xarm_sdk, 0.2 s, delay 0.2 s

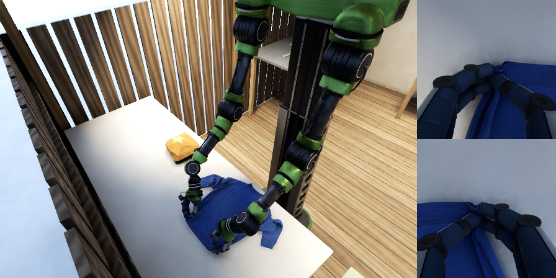R 628 -69 25, 46 0 -89, 0 -100 0, 0, tips 0 -14 144, 12 -1 145, -12 -1 146. L 627 165 25, 46 0 -89, 1 -100 0, 0, tips 0 12 144, 12 -1 147, -12 -1 145. Base. Camera 924 590 1134, -43 -62 -66, -79 61 -5
right.set_servo_cartesian([628.3, -69.0, 25.1, 180.0, -27.4, 0.1])
right.set_gripper_position(0)
right.move_thumb(0.0, -14.4, 144.0)
right.move_index(11.5, -0.5, 144.7)
right.move_middle(-11.5, -0.8, 146.0)
left.set_servo_cartesian([627.1, 165.5, 25.1, 179.7, -27.6, 1.0])
left.set_gripper_position(0)
left.move_thumb(0.0, 12.1, 143.9)
left.move_index(11.5, -0.7, 146.6)
left.move_middle(-11.5, -1.2, 145.2)
base.move(0.0, 0.0, 0.0)

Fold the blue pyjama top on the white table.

right.set_servo_cartesian([618.5, -69.1, 31.3, 180.0, -27.9, 0.2])
right.move_thumb(0.0, 6.4, 133.9)
right.move_index(11.5, -13.7, 137.3)
right.move_middle(-11.5, -17.2, 136.8)
left.set_servo_cartesian([617.2, 165.5, 31.3, 179.7, -28.2, 1.0])
left.move_thumb(0.0, -8.9, 133.2)
left.move_index(11.5, 18.4, 135.4)
left.move_middle(-11.5, 14.2, 136.3)
base.move(4.1, 0.0, 0.0)
